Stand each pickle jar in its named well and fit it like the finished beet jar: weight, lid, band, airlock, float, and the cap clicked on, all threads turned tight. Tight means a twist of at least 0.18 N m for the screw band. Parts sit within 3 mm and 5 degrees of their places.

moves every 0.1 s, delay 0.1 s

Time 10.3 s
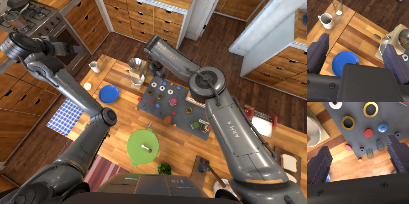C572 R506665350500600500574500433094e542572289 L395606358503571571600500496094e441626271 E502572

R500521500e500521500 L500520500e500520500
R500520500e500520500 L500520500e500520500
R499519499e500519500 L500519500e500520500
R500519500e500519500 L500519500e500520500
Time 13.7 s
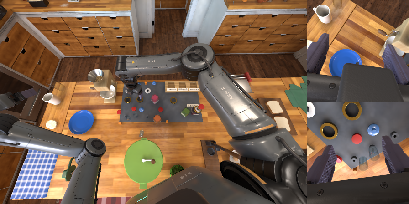C569 R471664325500600501588501453078e536568310 L353604297472570565592500540094e431626238 E477569

R537511464499514500500
R537511465499514500500
R537512466499514499500
R537513465499514499500
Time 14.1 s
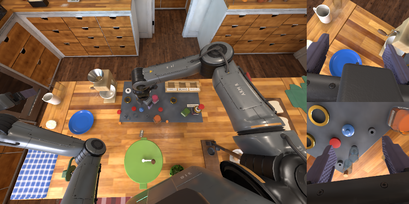C569 R488669309500600501576501435078e554571315 L353604297472571565592500539094e431626238 E477569

R536514466500513500500
R534517468500513500500e523512500
R530519472499512500500
R520518481499508500500 L500500500
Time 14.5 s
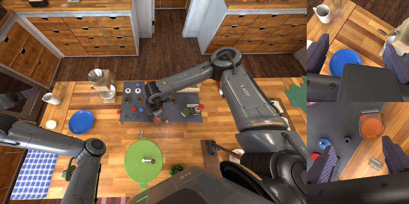C569 R504676294500600500561500420078e566577316 L353604297472571565592500540094e431626238 E477569

R511515490500504500500
R504508496
hold
hold
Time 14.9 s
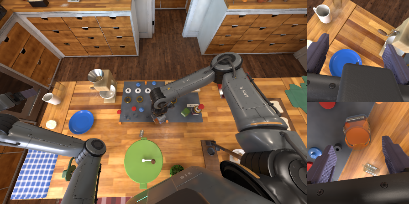C569 R508681290500600500556500417078e570582315 L354604297472570565592500540094e431626238 E477569

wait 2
R499505501
R499511501
R500520500
R500528500500501500500
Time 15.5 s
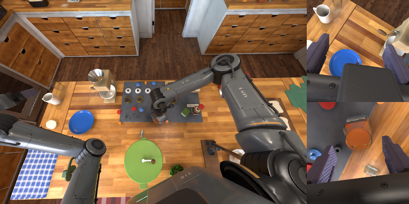C569 R508683290500600500556500417078e570583315 L354604297472570565592500540094e431626238 E477569

R500531500
R500529500e494514496
R500522500500500500500
R500514500
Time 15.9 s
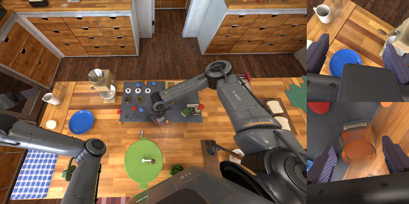C569 R508696290500600500555500417078e568590313 L354604297472571565592500540094e431626238 E477569

hold
hold
R500500501
R500500501500500500472
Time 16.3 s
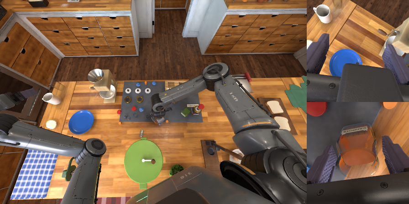C569 R508700290500600500555500417078e567592312 L354604297472571565592500540094e431626238 E477569

R500500500
hold
hold
hold
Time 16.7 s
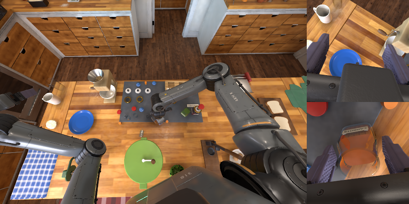C569 R508700291500600500555500417075e567592312 L354604297472571565592500540094e431626238 E477569

hold
hold
hold
R500496500
R500489501500500500490
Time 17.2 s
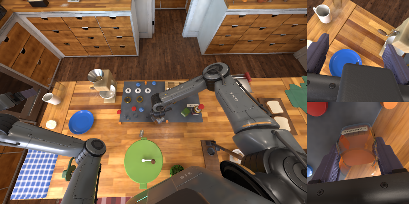C569 R508700290500600500555500417057e567592312 L354604297472571565592500540094e431626238 E477569

R502479507500501500500
R507469516500503500500
R511467528500506500500
R516473537500508500500
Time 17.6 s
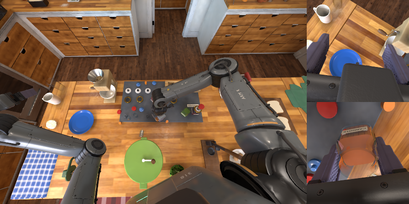C569 R510689295500600500553500415057e571587314 L354604297472571565592500540094e431626238 E477569

R518480543500509500500
R519486546500510500500e522483500
R519490547500510500500
R520493548500510500500
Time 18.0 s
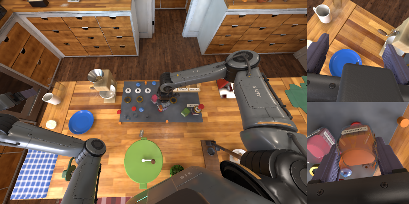C569 R518682315500600500540500408057e582579314 L354604297472570565592500540094e431626238 E477569

R520495548501510500500
R520495548501510500500
R520495548500510500500
R520496548500510500500
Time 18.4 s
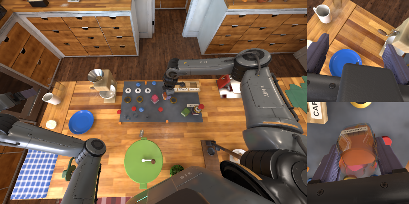C569 R527679336500600500525500403057e588576314 L354604297472570565592500540094e431626238 E477569

R520498547501510500500
R520500547501510500500
R519505546500510499500e482502503
R517511543500509499500
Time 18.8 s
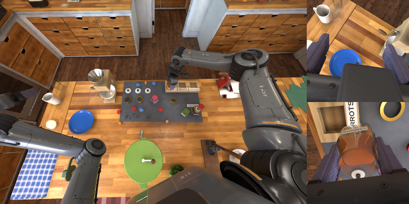C569 R537679357500600500509500400057e587576314 L354604297472571565592500540094e431626238 E477569

R512514532501507500500
R508515517501504500500
R504512506
hold
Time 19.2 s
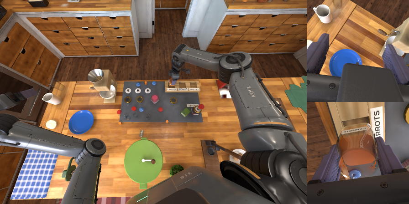C569 R542686369500600500501500400057e578580315 L354604297472571565592500540094e431626238 E477569

hold
hold
hold
R500506501
R500512501500501500500
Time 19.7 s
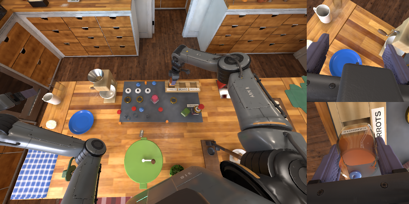C569 R541687369500600500501500400057e576582315 L354604297472571565592500540094e431626238 E477569

R500517500
R500518500
R500516500
R501513500
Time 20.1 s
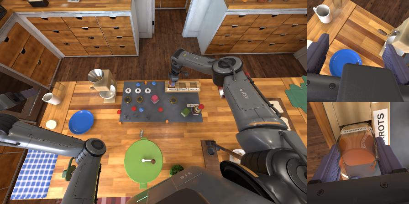C569 R542695369500600500500500400057e573587314 L354604297472571565592500540094e431626238 E477569

R500507501
hold
hold
R500503500500500500510
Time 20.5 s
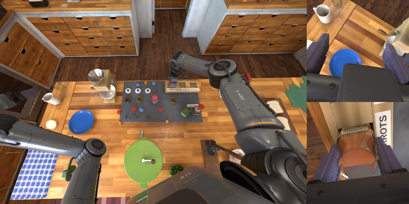C569 R541697369500600500500500400057e572588313 L354604297472571565592500540094e431626238 E477569

hold
hold
hold
hold
hold
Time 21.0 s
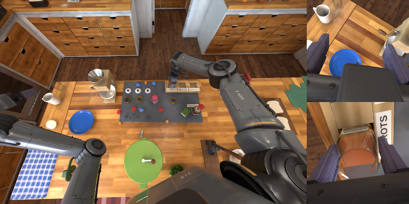C569 R541697369500600500500500400067e571589313 L354604297472571565592500540094e431626238 E477569

R501498500
R501492500
R500484500
R500474500
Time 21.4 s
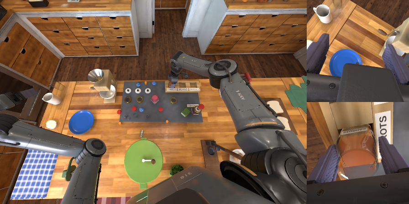C569 R542696369500600500500500400067e572588314 L354604297472571565592500540094e431626238 E477569

R499468499500499500510
R496473496500498500500
R490483491500495500500
R479489480499489500500e501487502
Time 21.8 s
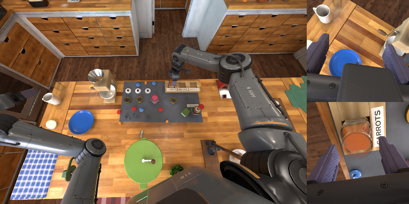C569 R541684368500600501501501400067e579580315 L354604297472570565592500540094e431626238 E477569

R470492471499483500500
R464494466500480500500
R462496464500480500500
R461496463500480500500
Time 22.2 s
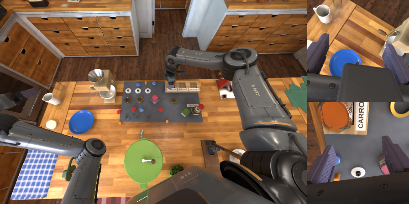C569 R529680357500600500525500403077e578576315 L354604297472570565592500540094e431626238 E477569

R461497463500479500500
R462499464499480500500
R465501467499481500500e476499501
R475504477500486500500e481499500
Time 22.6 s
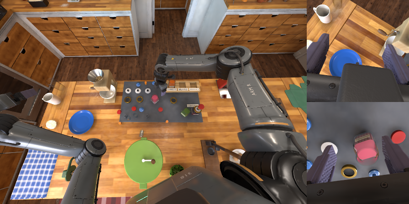C569 R511679341500600500553500416077e571575316 L354604297472571565592500540094e431626238 E477569

R486506487500492500500e489501499
R494504494
hold
hold
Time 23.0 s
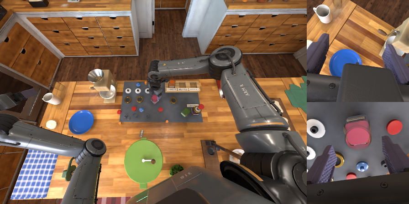C569 R504681333500600500565500424077e565576316 L354604297472571565592500540094e431626238 E477569

hold
hold
R500505500
R500511500
R500521500
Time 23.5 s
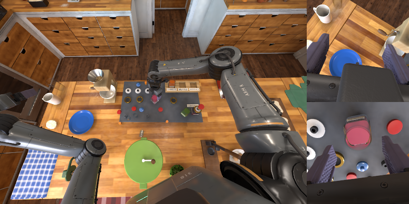C569 R504682333500600500565500424077e565576316 L354604297472570565592500540094e431626238 E477569

R500528500
R500531500
R500530500
R500522500
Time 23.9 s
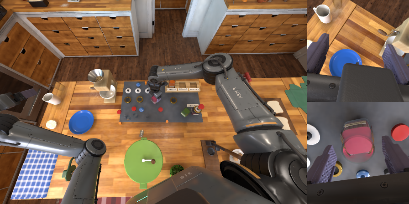C569 R504693334500600500565500424077e562583314 L354604297472571565592500540094e431626238 E477569

R500514500
hold
R500502499
R500500500500500500472
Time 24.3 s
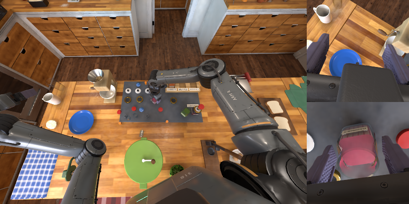C569 R504700333500600500565500424077e560588313 L354604297472571565592500540094e431626238 E477569

hold
hold
hold
hold
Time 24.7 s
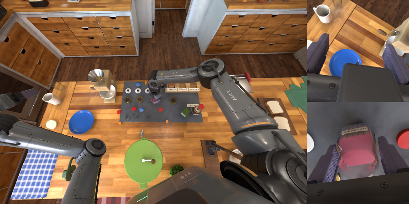C569 R504700333500600500565500424059e560588313 L354604297472571565592500540094e431626238 E477569

hold
R500499500
R500493500
R501484501
R504471503500499500500e512479505
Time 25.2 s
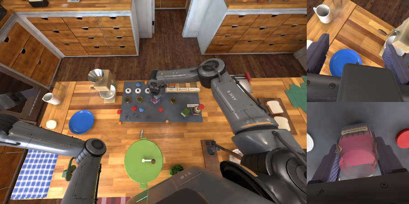C569 R504699333500600500565500424057e560587313 L354604297472571565592500540094e431626238 E477569

R510460505500497500500e517472507
R519458509500494500500e524471506
R529463512500492500500e532474503
R537471515500490500500e536478500
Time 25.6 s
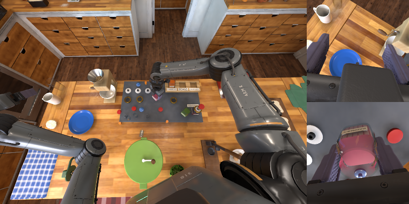C569 R508683335500600500569500427058e568576316 L354603297472571565592500540094e431626238 E477569

R541478517500488500500e535480498
R544486518499488500500
R545491520500487500500
R547495519500487500500
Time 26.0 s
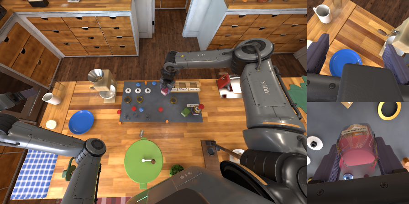C569 R526674343500600500580500440058e584568315 L354604297472570565592500540094e431626238 E477569

R546497519500487500500
R546498520500487499500
R547498520500487499500e521493493
R547498519500487500500
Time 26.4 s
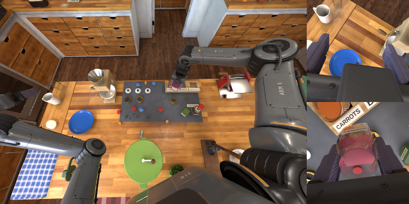C569 R550672352500600500592500460058e599564311 L353604297472571565592500540094e431626238 E477569

R547499520501487500500e522502491
R547501519501487500500
R546503519500487500500
R545507519500487500500e509508496
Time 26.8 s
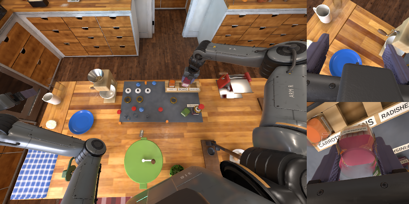C569 R568672359500600500597500477058e606565308 L354604297472571565592500540094e431626238 E477569

R543512518500487499500e504513499
R538521515500489499500e498517501
R528526512501492500500e496521502
R516522507501496500500
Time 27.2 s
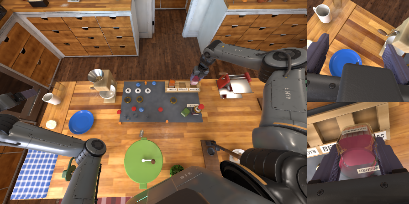C569 R587679367500600500600500496058e607571307 L354604297472571565592500540094e431627238 E477569

R506516503500498500500
R501508501
hold
R500499501
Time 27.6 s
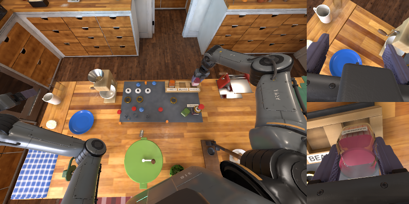C569 R592687369500600500600500500058e605576308 L353604297472571565592500540094e431626238 E477569

hold
R499500500
R500505500
R500511500
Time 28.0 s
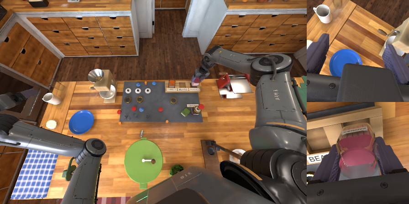C569 R592687369500600500600500500058e605576308 L354604297472571565592500540094e431626238 E477569

R500516500
R500518500
R501516501
R500513501
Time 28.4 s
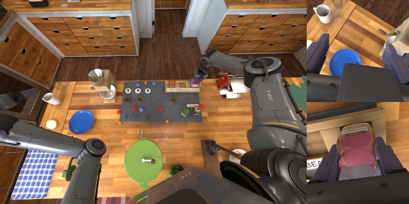C569 R592694369500600500600500500058e601581308 L354604297472571565592500540094e431626238 E477569

R500507500
hold
hold
R500502500500500500510
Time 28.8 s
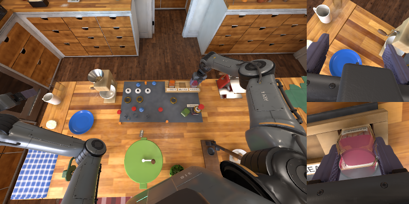C569 R592697369500600500600500500058e600583309 L354604297472570565592500540094e431626238 E477569

hold
hold
hold
hold
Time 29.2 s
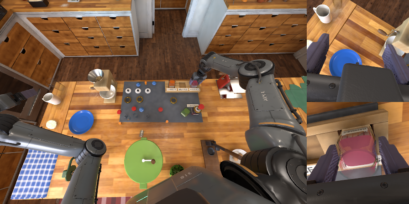C569 R592697369500600500600500500068e599584309 L354604297472571565592500540094e431626238 E477569

hold
R500496500
R500490500
R500480500
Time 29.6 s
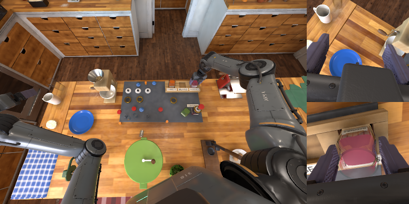C569 R592696369500600500600500500068e600583309 L354604297472571565592500540094e431626238 E477569

R500467500
R499460497500501500510
R496461491500503500500
R492468479500505500500
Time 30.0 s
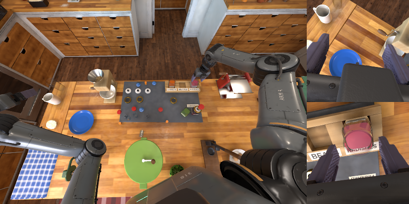C569 R591682368500600500600500499068e607575307 L354604297472570565592500540094e431626238 E477569

R488476467500507500500
R485484459499509500500
R482490456499510500500
R481493455500511500500e520495484 Le500500501
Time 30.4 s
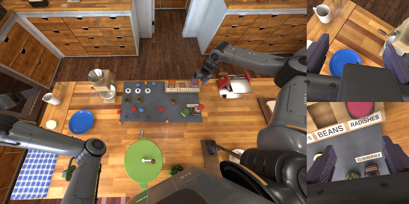C569 R585672353500600500599500487078e620568299 L354604297472571565592500540094e431626238 E477569

R482494454499511500500
R482493454499510501500
R482493455500510501500
R483494454499511500500
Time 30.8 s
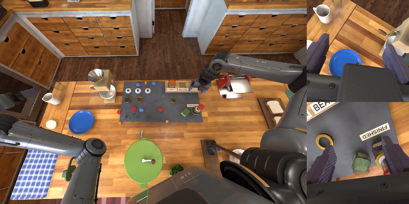C569 R577668333500600501596500471078e628567292 L354604297472571565592500539094e431626238 E477569

R482493455499511500500
R482497457499510500500
R484505460499509500500
R487515467500507500500
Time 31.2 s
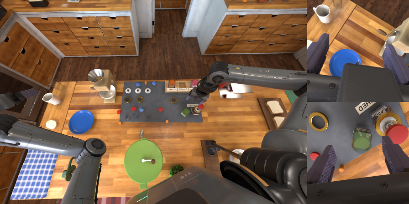C569 R569667313500600500590500456078e631568289 L354604297472571565592500540094e431626238 E477569

R491525478500505500500
R496527488e492506508
R498521496500501501500
R500513500
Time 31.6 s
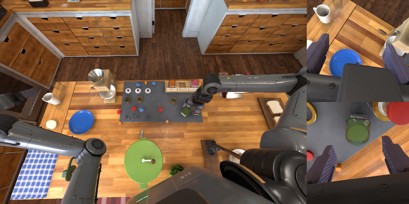C569 R566677305500600501587500450078e628571292 L354604297472571565592500540094e431626238 E477569

hold
R500501500
hold
hold
R500503500501504498497
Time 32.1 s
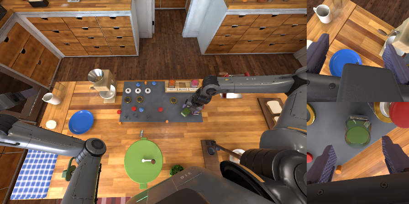C569 R566679305500600500587500450078e628572292 L354604297472571565592500540094e431626238 E477569

R500507501503508496500
R500513501507514494500
R500518500509517493500
R500520500508514495500
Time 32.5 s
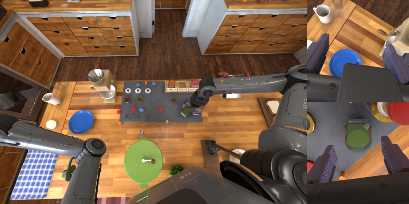C569 R566682305506600505579499439075e624573295 L354604297472570565592500540094e431626238 E477569

R500520501505508497500
R500523500502504499500
R500526500e489510505
R500523500
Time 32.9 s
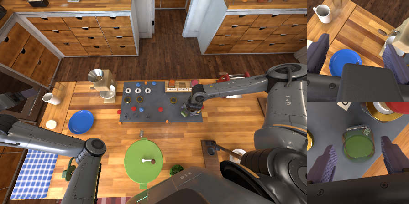C569 R566692305512599512569500428075e617579300 L354604297472571565592500540094e431626238 E477569

R500516500500499500475
R501508500
R500502500
hold
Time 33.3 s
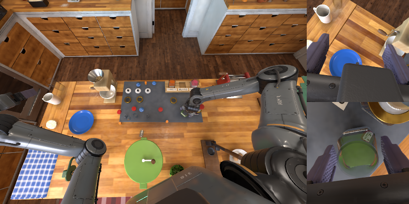C569 R566700305512598512570500428068e614582301 L354604297472571565592500540094e432626238 E477569

hold
hold
R499499500
R499493500500500500490
R500484501
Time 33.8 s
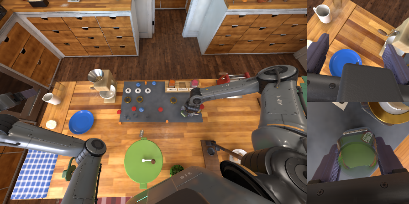C569 R566699305512599512570500428057e614582301 L354604297472571565592500540094e432626238 E477569

R501472503500501500500
R501462505500502500500
R500456510500504500500
R500456517500506500500
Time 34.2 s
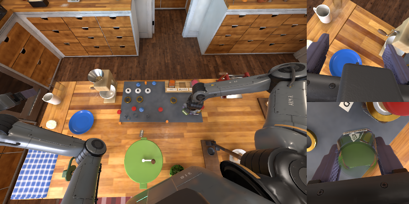C569 R566686306512599512568500427057e618577299 L354604297472571565592500540094e432626238 E477569

R500462527500509500500
R501470535500512500500e497483503
R501481542500514500500
R500491547500515500500
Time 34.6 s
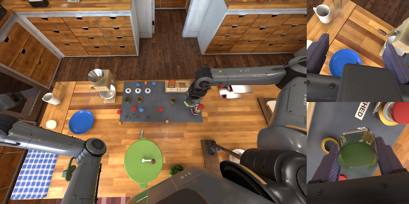C569 R566670319514599510556500417057e620569299 L354604297472571565592500540094e432626238 E477569

R500500548500516500500
R500506548500516500500
R501510546500516500500
R500513546501516500500
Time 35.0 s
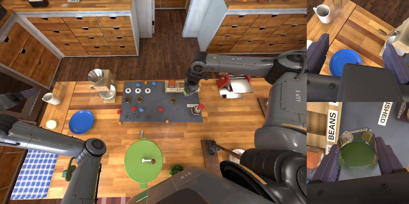C569 R567672343515599504531499405057e610570305 L354604297472570565592500540094e431626238 E477569

R501515545501516499500
R501516544501515499500e464510515
R500519542501514500500e462514513
R501520536501512499500e461517510
